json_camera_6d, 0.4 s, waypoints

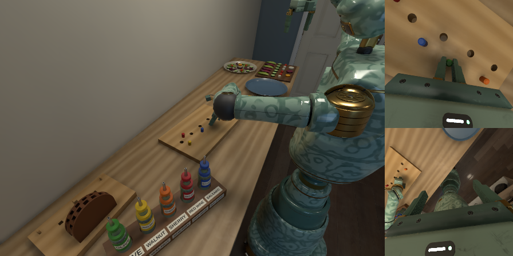R 500 -477 915, 2 79 61, 93 -23 27, 110. L 104 -31 1030, -37 65 67, 33 -58 75, 15. Base. Camera 653, -2 -79 -61
{"right": {"position": [0.500, -0.477, 0.915], "rotation": [-0.355, -0.563, 0.746, 0.935, -0.232, 0.270], "gripper": 0.110}, "left": {"position": [0.104, -0.031, 1.030], "rotation": [-0.870, -0.493, -0.004, 0.326, -0.581, 0.746], "gripper": 0.015}, "base": [0.000, 0.000, 0.000]}

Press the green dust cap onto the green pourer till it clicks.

{"right": {"position": [0.500, -0.477, 0.914], "rotation": [-0.355, -0.564, 0.745, 0.935, -0.232, 0.270], "gripper": 0.110}, "left": {"position": [0.071, -0.023, 0.957], "rotation": [-0.870, -0.493, -0.003, 0.326, -0.581, 0.745], "gripper": 0.000}, "base": [0.000, 0.000, 0.000]}
